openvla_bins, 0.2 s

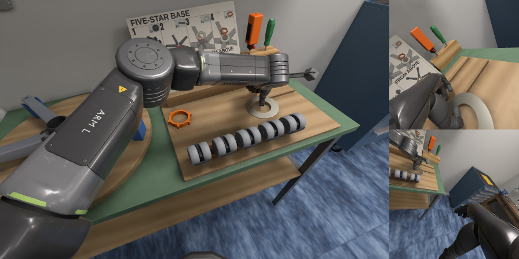R 435 88 116, 7 66 75, 37 -72 60, 96, tips 15 -12 123, 21 106 124, 4 106 125, -13 107 122, -28 104 102. L 243 -120 626, 13 55 82, -10 83 -55, 23, tips 16 -20 107, 17 -74 107, 6 -43 74, -10 -40 66, -21 -39 59. Base. Head 22 39. Camera 429, -7 -66 -75

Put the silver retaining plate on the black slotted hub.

128 128 128 128 128 128 255 128 128 128 128 128 128 128 128 128 128 128 128 128 128 128 128 131 131 128 128 128 62 128 128 128 128 128 128 128 128 128 128 128 128 128 128 128 128 128 128 128 128
